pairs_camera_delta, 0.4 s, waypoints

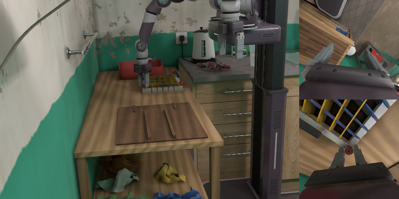R -33 -85 1993, 6 95 30, 79 14 -60, 32. L 307 -176 1338, 6 95 30, 41 25 -88, 94. Base. Camera 571, -6 -95 -30

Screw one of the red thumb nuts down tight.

R: position x=+0 y=+0 z=+0 rotation rx=-3.3 ry=-47.5 rz=-15.2 | L: position x=+0 y=+0 z=+0 rotation rx=-0.1 ry=+0.0 rz=+0.0 | base forward=+0 left=+0 turn_left=+0.0
